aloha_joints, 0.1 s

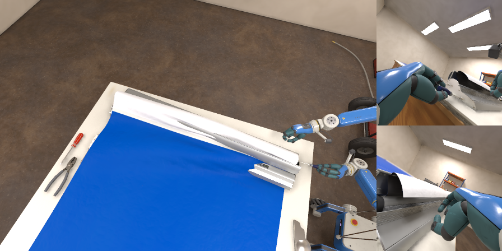R joints 69 30 -77 46 -22 4 120, 826 -48 67, 39 44 -81, 80 28 54, 2, tips 18 34 106, 18 60 108, 7 43 74. L joints 45 -1 -76 55 -48 -109 169, 624 -2 22, 98 11 -16, 2 -88 -48, 8, tips 16 -36 124, 24 -59 125, 7 -57 125. Torso joints 662. Base. Camera 1073 708 1161, 19 -49 -85, -91 -41 4
[0.793, -0.025, -1.318, 0.959, -0.834, -1.899, 2.946, 0.08, 0.016, -0.036, 0.124, 0.024, -0.059, 0.125, 0.007, -0.057, 0.125, 1.203, 0.531, -1.344, 0.810, -0.380, 0.074, 2.096, 0.02, 0.018, 0.034, 0.106, 0.018, 0.060, 0.108, 0.007, 0.043, 0.074, 0.662, 0.000, 0.000, 0.000]

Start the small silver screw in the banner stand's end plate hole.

[0.794, -0.031, -1.317, 0.956, -0.835, -1.901, 2.944, 0.00, 0.017, -0.045, 0.121, 0.023, -0.052, 0.122, 0.006, -0.056, 0.125, 1.203, 0.531, -1.344, 0.810, -0.380, 0.074, 2.096, 0.03, 0.018, 0.034, 0.106, 0.018, 0.060, 0.108, 0.007, 0.043, 0.074, 0.662, 0.000, 0.000, 0.000]
